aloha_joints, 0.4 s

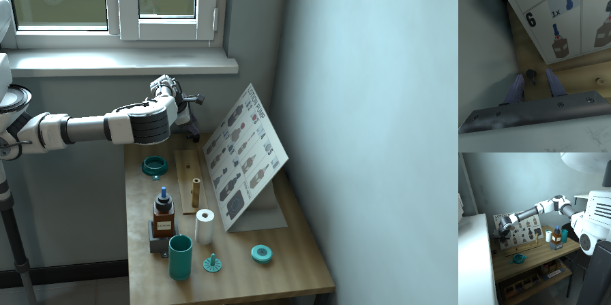R joints 15 103 -103 109 65 -58 -76, 725 358 101, 48 31 -82, 9 -95 -31, 45. Torso joints 603. Base. Camera 630 -1057 1034, 13 80 -59, 99 -10 8
[0.268, 1.806, -1.791, 1.900, 1.133, -1.021, -1.322, 0.41, 0.603, 0.000, 0.000, 0.000]

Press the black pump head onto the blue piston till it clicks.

[0.144, 1.808, -1.909, 1.815, 1.022, -0.930, -1.675, 0.41, 0.603, 0.000, 0.000, 0.000]
